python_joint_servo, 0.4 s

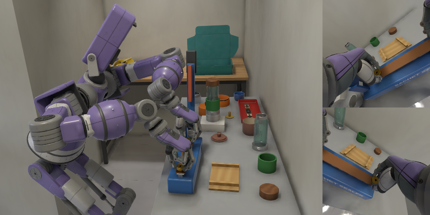R joints 146 68 -106 115 72 -64 48, 546 -264 99, 0 0 -100, 100 7 0, 19, tips 14 29 124, 24 63 125, 7 63 125, -10 41 60. L joints 142 10 -99 102 69 -87 101, 524 -65 99, 0 0 -100, -99 -13 0, 19, tips 16 -29 124, 24 -63 126, 6 -63 125, -10 -41 59. Torso joints 297. Base. Camera 827 -1176 682, -32 87 -37, 95 32 -6
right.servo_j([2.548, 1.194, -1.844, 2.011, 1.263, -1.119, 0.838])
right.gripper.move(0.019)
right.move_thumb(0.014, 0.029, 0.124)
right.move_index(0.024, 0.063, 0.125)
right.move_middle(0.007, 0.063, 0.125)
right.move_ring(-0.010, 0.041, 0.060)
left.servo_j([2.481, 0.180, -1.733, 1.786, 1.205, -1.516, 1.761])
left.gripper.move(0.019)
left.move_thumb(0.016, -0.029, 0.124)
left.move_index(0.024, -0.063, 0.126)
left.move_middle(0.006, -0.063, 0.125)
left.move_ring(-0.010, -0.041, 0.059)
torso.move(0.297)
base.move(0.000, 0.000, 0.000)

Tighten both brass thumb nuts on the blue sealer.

right.servo_j([2.558, 1.037, -1.863, 2.037, 1.117, -1.482, 1.545])
right.gripper.move(0.004)
right.move_thumb(0.016, 0.039, 0.121)
right.move_index(0.023, 0.057, 0.123)
right.move_middle(0.006, 0.056, 0.122)
right.move_ring(-0.010, 0.042, 0.056)
left.servo_j([2.424, 0.367, -1.688, 1.869, 1.193, -1.170, 1.165])
left.gripper.move(0.004)
left.move_thumb(0.016, -0.043, 0.120)
left.move_index(0.022, -0.055, 0.123)
left.move_middle(0.006, -0.057, 0.122)
left.move_ring(-0.010, -0.042, 0.056)
